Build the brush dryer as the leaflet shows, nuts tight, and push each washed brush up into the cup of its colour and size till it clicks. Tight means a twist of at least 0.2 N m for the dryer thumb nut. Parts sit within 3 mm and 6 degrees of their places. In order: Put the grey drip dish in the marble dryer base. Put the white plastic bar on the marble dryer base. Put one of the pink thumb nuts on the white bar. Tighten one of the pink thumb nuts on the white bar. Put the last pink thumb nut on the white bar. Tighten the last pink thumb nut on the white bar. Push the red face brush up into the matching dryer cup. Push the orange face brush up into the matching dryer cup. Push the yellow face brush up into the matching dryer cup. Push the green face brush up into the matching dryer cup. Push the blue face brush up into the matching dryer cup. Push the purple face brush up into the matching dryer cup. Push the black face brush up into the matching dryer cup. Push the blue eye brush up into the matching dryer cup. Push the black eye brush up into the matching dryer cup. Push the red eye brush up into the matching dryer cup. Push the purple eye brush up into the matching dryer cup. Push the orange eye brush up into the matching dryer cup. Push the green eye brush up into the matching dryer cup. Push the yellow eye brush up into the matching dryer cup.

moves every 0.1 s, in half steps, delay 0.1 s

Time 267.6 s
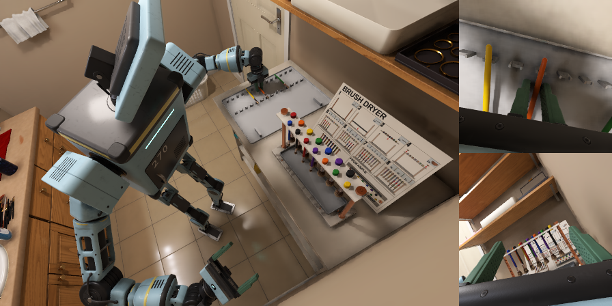C556 R476671268577455545561532427100e358682251 L499725500501600500590499544018e421669502

hold
hold
hold
hold
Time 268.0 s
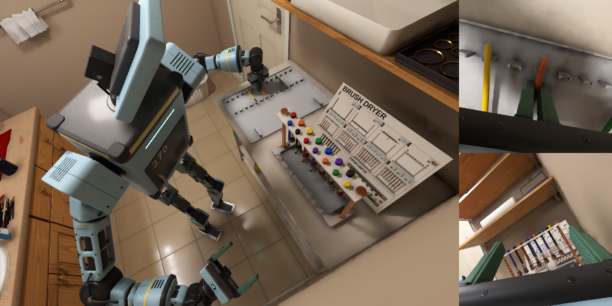C556 R476671268577455545561532427100e358682251 L499725500501600500590499544007e421669502

hold
L500478500
L501454498
L500434492498502499500
L500430484496506499500
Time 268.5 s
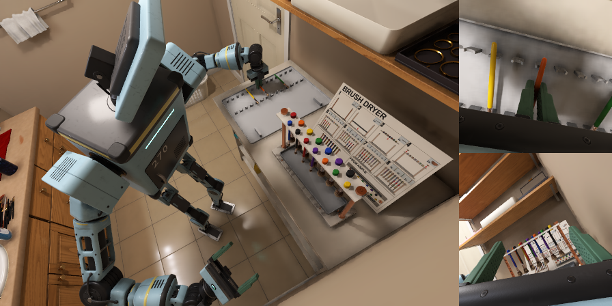C556 R476671268577455545561532427100e358682251 L499718499501600500590499544007e421668502

L503452457495514497500
L506484431493522496500
L509502403490530491500
L511508385487536488500
